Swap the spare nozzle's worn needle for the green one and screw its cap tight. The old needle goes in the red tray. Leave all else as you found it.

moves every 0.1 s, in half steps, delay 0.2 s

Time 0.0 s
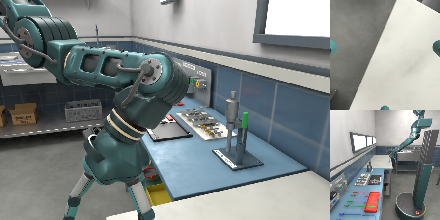C519 R482576332500600500598500522148t500416653i573542653m427542653e444506370

hold
R500494500
R500482500e500482500
R500464500e500464500
R500450500e500454500
R498446499e501452498
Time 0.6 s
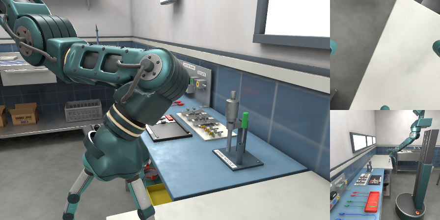C519 R482573332500600500598500522148t500416653i573542653m427542653e444505370

R498448501e502452499
R500454500e500454500
R499466502e500456500
R499482502e500470500
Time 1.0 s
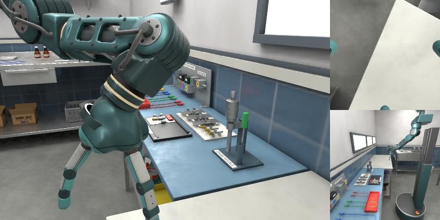C519 R482562331500600500598500522148t500416653i573542653m427542653e444495370

hold
hold
hold
hold
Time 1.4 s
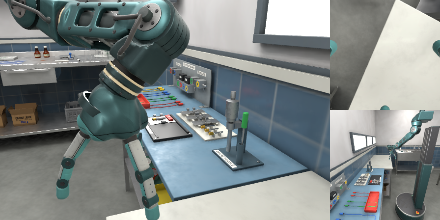C519 R482559332500600500598500522148t500416653i573542653m427542653e444489370

R506502493500514494500t500502500i499499500m501499500
R511508489497532487500t500507500i494497500m506497500
R516512479497556481500t500512500i490494500m510494500
R515512475497576479500t500511500i490494500m510494500
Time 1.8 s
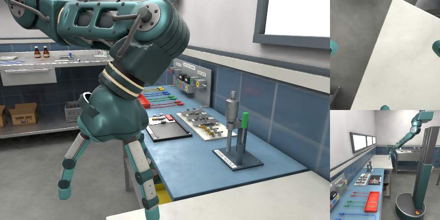C519 R483559331503600500599497515148t500417653i572541653m428541653e444489369

R513504468499598479500t500508500i491495500m509495500
R504498468502610484500t500505500i491495500m509495500
R498486470506616491500t500504500i491495500m509495500
R490478477511614499500t500506500i491495500m509495500
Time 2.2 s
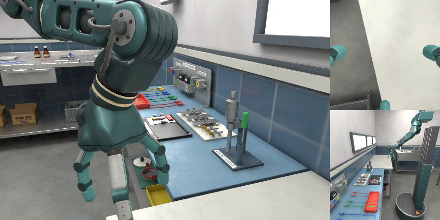C519 R486561325515599492589483458121t500431653i559534653m441534653e443485363

R489466480515610504500t500507500i491495500m509495500
R488460482517606507500t500508500i490494500m510494500
R492454483516600509500t500508500i490494500m510494500
R494452484514594508500t500508500i490494500m510494500
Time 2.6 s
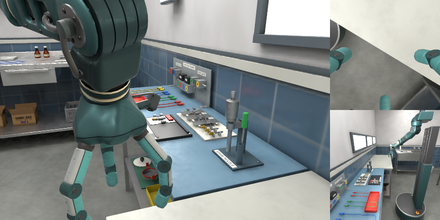C519 R484555320506599491522490403095t500440653i546527653m454527653e439479353

R499450479511590507500t500508500i490494500m510494500
R500452477509588506500t500508500i489494500m511494500
R502454476506586508500t500511500i494497500m506497500
R505458474502586509500t500512500i495497500m505497500
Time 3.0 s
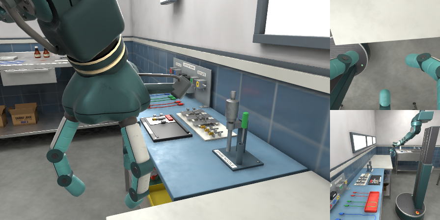C519 R483544316497600499457498410069t500450653i534520653m466520653e435481350

R503462474499588510500t500512500i496498500m504498500
R499468475499588512500t500503499i494497498m506497498
R496470478496590514500t500512496i482490493m518490493
R493474481496590515500t500502500i499499500m501499500
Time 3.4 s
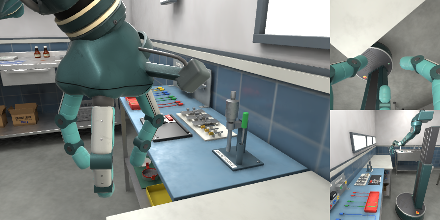C519 R484536310491599504413494452051t500463653i528516652m472516652e432484350

R492476485495592517500t500509498i493496498m507496498
R489476487495592519500t500499502i509505503m491505503
R490480489493586517500t500499501
R492482492494574513500
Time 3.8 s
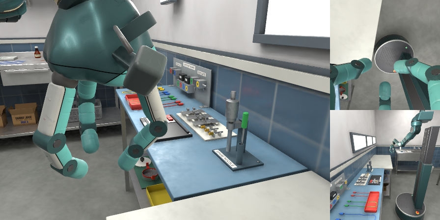C519 R481531307483598510403481515035t500471651i521512650m479512650e432486353

R495486495494556509500
R499488496495538505500
R501496498497518503500
R500498500
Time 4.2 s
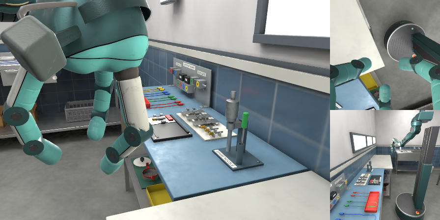C519 R480528305481597514420477555048t500468652i528516652m472516652e434486354

R499500502500500500500
hold
hold
hold
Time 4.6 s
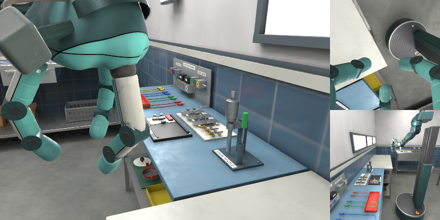C519 R480528305481597514421477557048t500468652i528516652m472516652e434486354

B503500506
R500500500 B507500517
B513500532
R507500504 B518501544
B522501555
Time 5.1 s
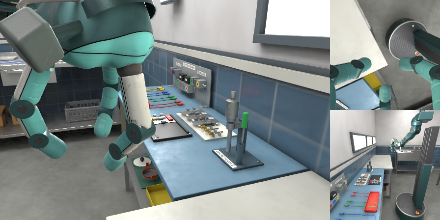C519 R483528307481597514420477555048t500468652i528516652m472516652e436486355

B526502563
R501500504 B529502570
R499500504 B531502575
B532502577
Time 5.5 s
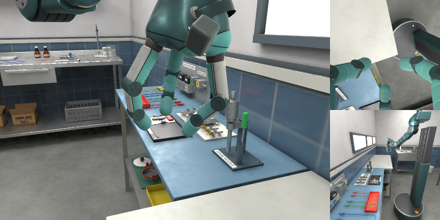C519 R508528333479597510412477540048t500468652i528516652m472516652e456486374

B533502580
B533503579
B531502576
B529502568
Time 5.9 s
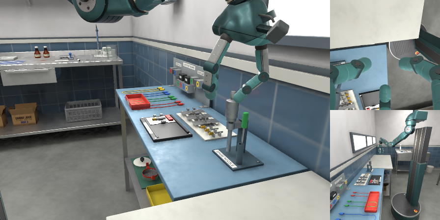C519 R530528365477597506405477522048t500468652i528516652m472516652e469486393

B525502560
B521501552
R497498495 B517501541
B513501529
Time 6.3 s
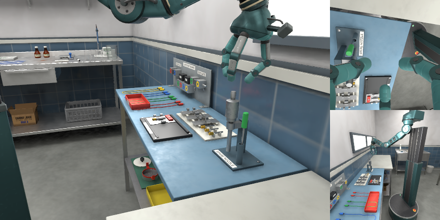C519 R546528404476597500403476502048t500468652i528516652m472516652e480486418

R499498496 B507501517
R499498496
hold
hold
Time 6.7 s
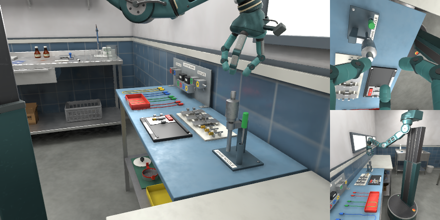C519 R550528422477597498403476493048t500468652i528516652m472516652e483486430

R499500498
hold
hold
hold
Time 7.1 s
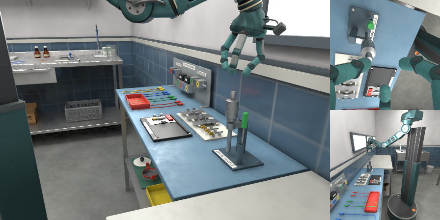C519 R550528421477597499403477493048t500468652i528516652m472516652e483486429

hold
hold
R499508502 B500500500
R502520509499500502500
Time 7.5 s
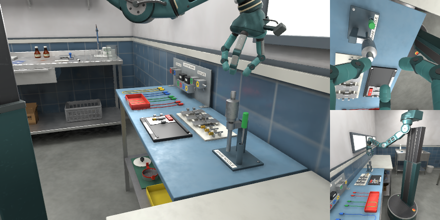C519 R550528421477597499403477493048t500468652i528516652m472516652e483486429

R505540518499498504500
R510556523498498506500
R510572525498498506500
R506576522499498504500
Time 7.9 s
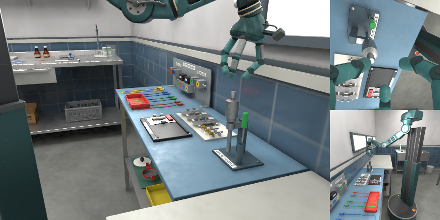C519 R550532423475597498403475493048t500468652i528516652m472516652e483486430

R503572513
R503560505500500500500
R502544501
R500528500
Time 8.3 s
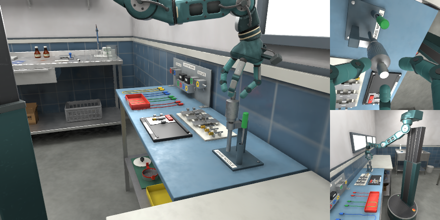C519 R552549427472596497405471492048t500468652i528516652m472516652e486482433

R498516499
hold
R500500500
hold
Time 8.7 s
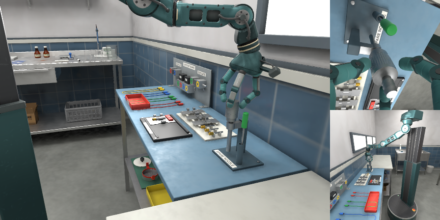C519 R552554427472596497404471492048t500468652i528516652m472516652e486482433

Rt500503500i498499500m502499500
Rt500508500i493496500m507496500
Rt500503499i496497499m504497499
Rt500513495i483490493m517490493
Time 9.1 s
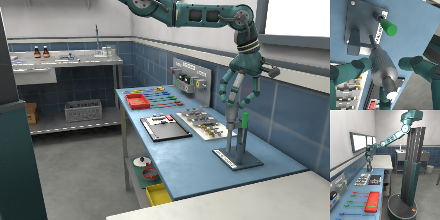C519 R552554427472596497404472492042t500471652i526515652m474515652e486482433

Rt500523489i473484483m527484483
Rt500529485i466480476m534481476
R500498500500496500500
R499496502500478500500
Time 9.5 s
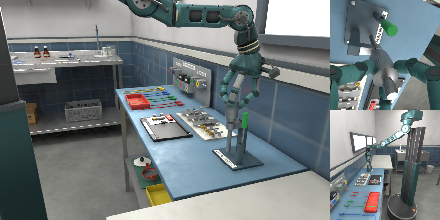C519 R552555427472596497404472492031t500475651i520512651m480512651e486482433

R499496502500456500500
R499496504499422502500
R498496506499396502500
R497496505499382502500
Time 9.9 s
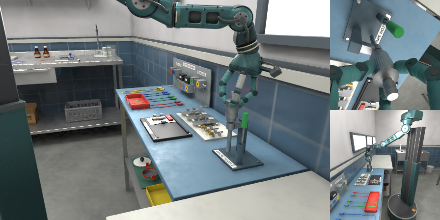C519 R552555427474596491408472472031t500476651i520512651m480512650e486482433

R495496503501380502500
R495496503499378502500
R495496503500380500500
R494496500500380500500
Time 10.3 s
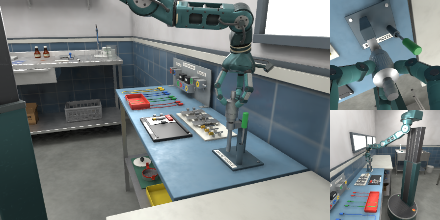C519 R552554427491596473469472409031t500476651i520512651m480512651e487481432

R494496500499380502500
R494496498498382501500
R494496498498382501500
R497496497498380499500
